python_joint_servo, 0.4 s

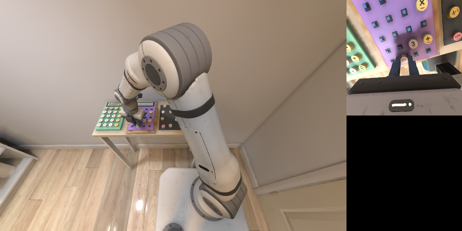R joints -49 26 111 0 42 60, 383 367 48, 0 1 -100, -20 -98 -1, 19. Torso joints 404. Camera -2 152 628, 62 2 -79, 3 -100 0
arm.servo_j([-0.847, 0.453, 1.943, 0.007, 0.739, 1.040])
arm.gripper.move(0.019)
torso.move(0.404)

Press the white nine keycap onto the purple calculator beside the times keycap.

arm.servo_j([-0.847, 0.452, 1.944, 0.008, 0.738, 1.039])
arm.gripper.move(0.034)
